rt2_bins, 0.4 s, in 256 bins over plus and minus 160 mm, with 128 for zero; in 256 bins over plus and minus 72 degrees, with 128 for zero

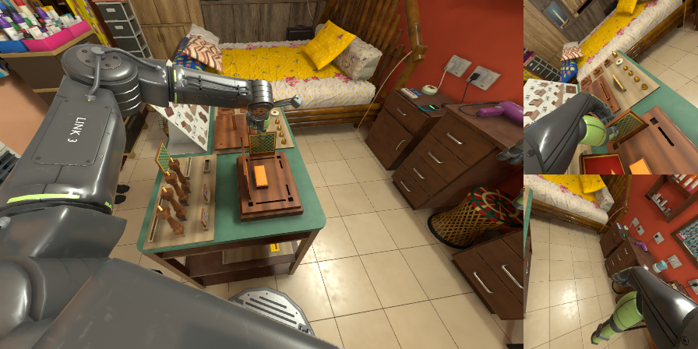R 409 -321 1118, 0 0 -100, 96 -26 0, 96, tips 15 -12 123, 21 106 124, 4 106 125, -13 107 122, -28 104 102. L 607 187 933, -1 -2 -100, -92 -40 2, 1, tips 16 -40 124, 21 -56 125, 4 -56 124, -10 -40 67, -21 -39 60. Base. Head 18 50. Camera 96 23 1354, 61 20 -77, 31 -95 0

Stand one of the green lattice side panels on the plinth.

0 128 128 128 128 128 128 0 128 128 128 128 128 128 128 128 128 128 128 128 128 128 128 127 128 115 128 128 128 255 128 128 128 128 128 128 128 128 128 128 128 128 128 128 128 128 128 128 128 128
